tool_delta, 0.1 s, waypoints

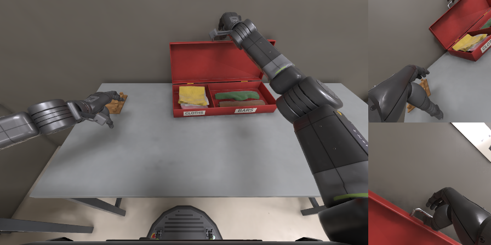R 178 229 749, -5 68 73, -4 -73 68, 24, tips 15 27 124, 21 67 126, 4 66 125, -13 67 121, -28 69 109. L -270 395 383, 6 94 33, -16 34 -93, 96, tips 15 12 123, 21 -106 124, 4 -106 126, -13 -107 122, -28 -102 103. Base. Head 0 49. Camera 1397, 0 77 64, 100 0 0

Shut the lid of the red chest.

R499501510500500500499t500501500i500500500m500499500r500501500l500500500 L499501500499501500500t500500500i500500500m500500500r500500500l499497498 B500500500
